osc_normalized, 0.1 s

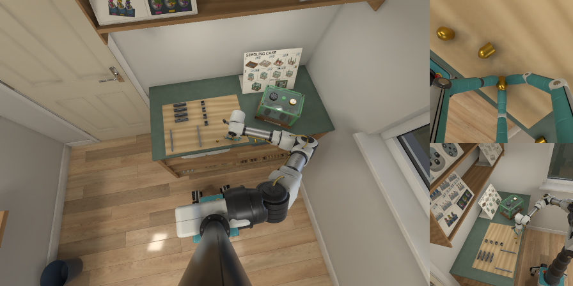R 478 -217 24, 0 0 -100, 25 -97 0, 13, tips 0 -12 197, 11 7 197, -11 8 197. Base. Camera 31 -18 1161, 36 -6 -93, -17 -99 0

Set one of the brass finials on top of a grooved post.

[0.008, -0.006, 0.089, 0.000, 0.000, 0.000, 1.00, 0.000, 0.000, 0.000, 0.000, 0.000, 0.000, 0.000, 0.000, 0.000, 0.000, 0.000, 0.000]
